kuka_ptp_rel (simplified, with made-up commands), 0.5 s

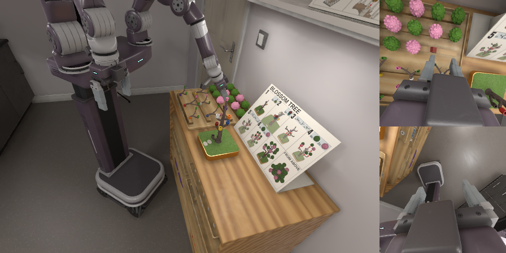R joints 15 2 16 127 0 35 -15, 324 -257 345, 0 0 -100, 0 -100 0, 94. L joints 6 29 66 57 -76 18 108, 528 304 145, 35 33 -88, 67 -74 -1, 39. Torso joints 848. Base. Camera 781 -627 701, -33 69 -65, 87 48 6

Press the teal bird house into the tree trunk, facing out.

R: PTP_REL {A1 0.04, A2 0.01, A3 0.01, A4 -0.01, A5 0.02, A6 -0.01, A7 -0.06}
L: PTP_REL {A1 6.26, A2 6.42, A3 5.43, A4 -11.85, A5 -7.11, A6 -2.60, A7 2.69}
